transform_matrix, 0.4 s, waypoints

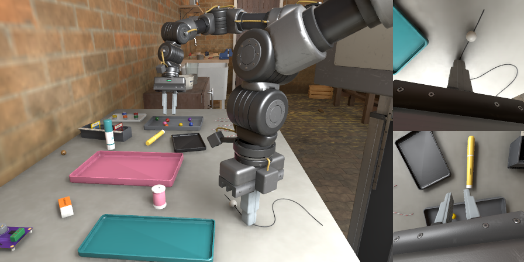R 525 -448 83, 19 32 -93, 89 -46 2, 22. L 556 109 14, 0 -3 -100, -99 -15 0, 0. Base. Camera 808 463 331, -37 -87 -33, -92 40 -2
right matrix: 0.419 0.888 0.189 0.525 0.828 -0.460 0.321 -0.448 0.372 0.022 -0.928 0.083; gripper: 0.022
left matrix: 0.146 -0.989 0.004 0.556 -0.989 -0.146 -0.032 0.109 0.032 0.000 -0.999 0.014; gripper: 0.000
base: 0.000 0.000 0.000

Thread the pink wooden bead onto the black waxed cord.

right matrix: 0.501 0.840 0.207 0.519 0.779 -0.542 0.314 -0.533 0.376 0.004 -0.926 0.057
left matrix: 0.147 -0.989 0.004 0.556 -0.989 -0.147 -0.032 0.110 0.033 0.001 -0.999 0.014
